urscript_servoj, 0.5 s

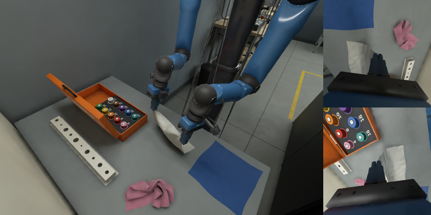R joints -18 -1 113 -8 -100 -58, 455 -122 164, 23 -6 -97, -93 27 -24, 2. L joints -14 9 101 1 -96 -92, 520 101 162, 22 -7 -97, 93 -27 23, 2. Torso joints 845. Base. Camera 883 252 701, -58 -44 -69, -63 77 4
servoj([-0.3199, -0.0144, 1.9699, -0.1321, -1.7495, -1.0066]) # right
rq_move(250) # right
servoj([-0.2507, 0.1510, 1.7679, 0.0089, -1.6824, -1.5997]) # left
rq_move(249) # left
set_torso([0.845])
set_base([0.000, 0.000, 0.0000])

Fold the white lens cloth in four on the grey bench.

servoj([-0.2688, 0.0555, 1.8154, -0.1165, -1.6819, -1.0445]) # right
rq_move(253) # right
servoj([-0.2521, 0.2375, 1.5795, 0.0074, -1.6029, -1.6004]) # left
rq_move(253) # left
